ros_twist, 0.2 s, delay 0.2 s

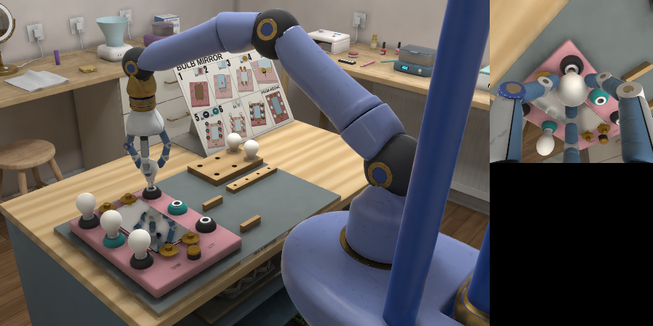R 604 129 124, -1 0 -100, -95 -33 1, 38, tips 0 -26 147, 24 14 147, -25 14 146. Base. Camera -315 753 696, 61 -64 -46, -72 -69 1

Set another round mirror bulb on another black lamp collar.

twist: {linear: {x: -0.003, y: -0.003, z: -0.018}, angular: {x: 0.00, y: 0.00, z: 0.00}}
gripper: {position: 0.023}
thumb: {thumb_x: 0.000, thumb_y: 0.000, thumb_z: 0.000}
index: {index_x: 0.000, index_y: 0.000, index_z: 0.000}
middle: {middle_x: 0.000, middle_y: 0.000, middle_z: 0.000}
cmd_vel: {linear: {x: 0.000, y: 0.000}, angular: {z: 0.00}}
